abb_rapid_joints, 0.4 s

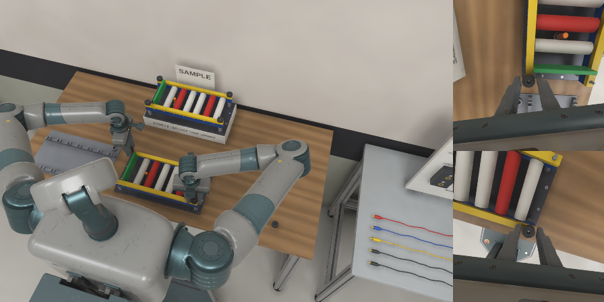R joints 77 23 -111 127 64 -77 -82, 390 -63 895, 0 0 -100, 18 -98 0, 34. L joints 67 50 -89 110 70 -79 -16, 532 267 894, 0 0 -100, -98 -21 0, 34. Torso joints 829. Base. Camera -144 -332 2235, 50 13 -86, 28 -96 1
T_ROB_R: MoveAbsJ [77.3,23.4,-111.0,127.1,64.3,-77.1,-81.8], vmax, fine, tool0;
T_ROB_R: g_MoveTo 34.4;
T_ROB_L: MoveAbsJ [67.1,49.6,-89.4,110.4,69.9,-79.5,-15.6], vmax, fine, tool0;
T_ROB_L: g_MoveTo 33.9;
Set_torso [829.1];
Set_base [0.0,0.0,0.0];

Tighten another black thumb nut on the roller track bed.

T_ROB_R: MoveAbsJ [80.5,22.2,-114.6,127.1,65.1,-73.7,-103.7], vmax, fine, tool0;
T_ROB_L: MoveAbsJ [66.3,49.6,-88.2,110.3,69.7,-80.0,-6.9], vmax, fine, tool0;
